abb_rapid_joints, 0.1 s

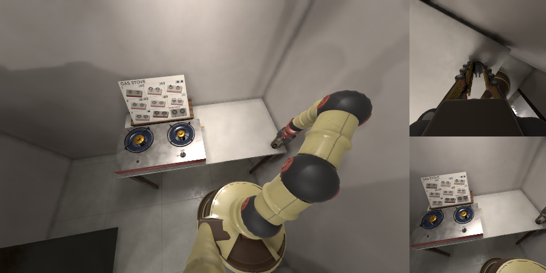R joints 36 29 40 83 0 28 16, 493 -331 28, 0 0 -100, -79 -62 0, 25. Torso joints 243. Base. Camera 44 188 957, 48 1 -88, 3 -100 0
MoveAbsJ [35.7,28.8,40.0,82.9,0.1,28.0,16.0], vmax, fine, tool0;
g_MoveTo 25.2;
Set_torso [243.0];
Set_base [0.0,0.0,0.0];

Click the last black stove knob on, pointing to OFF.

MoveAbsJ [35.7,28.8,40.2,83.0,0.1,27.6,15.9], vmax, fine, tool0;
g_MoveTo 0.3;
Set_base [-0.1,-0.1,0.0];
